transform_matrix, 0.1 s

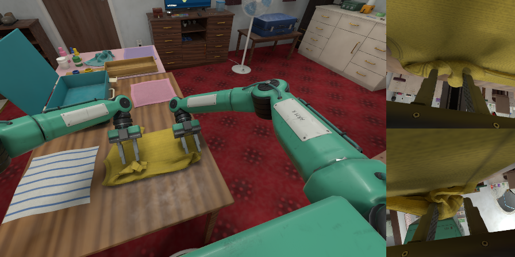R 506 -144 38, -92 0 -38, 0 -100 0, 38. L 538 91 41, -76 1 -65, -1 -100 -1, 38. Base. Head -18 46. Camera 133 -25 570, 66 -21 -72, -31 -95 0
right matrix: 0.383 0.001 -0.924 0.506 0.004 -1.000 0.000 -0.144 -0.924 -0.004 -0.383 0.038; gripper: 0.038
left matrix: 0.653 -0.008 -0.757 0.538 0.001 -1.000 0.011 0.091 -0.757 -0.008 -0.653 0.041; gripper: 0.038
base: 0.000 0.000 0.000
head: -0.310 0.797

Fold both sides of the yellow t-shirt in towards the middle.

right matrix: 0.385 0.002 -0.923 0.513 0.003 -1.000 -0.001 -0.146 -0.923 -0.002 -0.385 0.038
left matrix: 0.654 -0.007 -0.757 0.546 0.002 -1.000 0.011 0.091 -0.757 -0.009 -0.653 0.041
